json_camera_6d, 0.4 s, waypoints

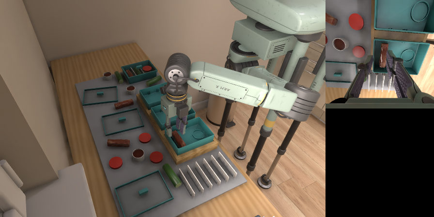R 43 72 821, 0 74 68, 87 -34 36, 33. Base. Camera 715, 0 -74 -67
{"arm": {"position": [0.043, 0.072, 0.821], "rotation": [-0.493, -0.586, 0.642, 0.870, -0.336, 0.361], "gripper": 0.033}, "base": [0.000, 0.000, 0.000]}

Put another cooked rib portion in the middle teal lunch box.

{"arm": {"position": [-0.054, 0.068, 0.826], "rotation": [-0.833, -0.371, 0.410, 0.553, -0.566, 0.612], "gripper": 0.033}, "base": [0.000, 0.000, 0.000]}
